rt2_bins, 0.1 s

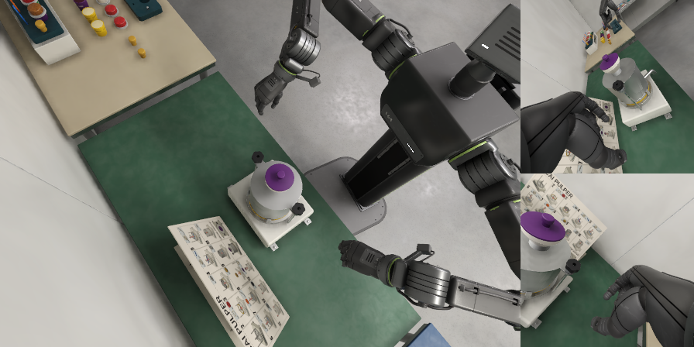R 469 -224 1106, 0 -1 -100, 98 20 0, 18, tips 13 18 104, 13 60 105, 6 36 63, -8 34 55, -18 33 50. L 458 241 1103, 0 0 -100, -50 87 0, 30, tips 13 -10 104, 12 -69 105, 6 -36 63, -8 -34 56, -18 -33 50. Base. Camera 746 186 1844, -21 -30 -93, -90 43 7

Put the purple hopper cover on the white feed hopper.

0 127 127 128 128 128 128 198 128 128 128 128 128 128 128 128 128 128 128 128 128 128 128 128 128 128 128 128 128 160 128 128 128 128 128 128 128 128 128 128 128 128 128 128 128 128 128 128
